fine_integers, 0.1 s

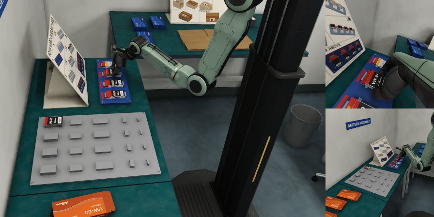R 468 -449 26, 36 -2 -93, 0 -100 2, 32, tips 20 20 148, 19 90 150, 8 53 80, -13 50 71. Base. Camera 628 1054 911, -23 -77 -59, -97 21 9
46755,-44947,2585,30730,63,5639,3178,1960,2050,14849,1905,8953,14971,812,5323,7975,-1342,5028,7123,0,0,0

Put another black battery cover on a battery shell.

46671,-44950,2475,30712,186,5548,3026,1901,2098,14853,1908,8962,14975,814,5275,8008,-1339,4983,7158,6,1,5
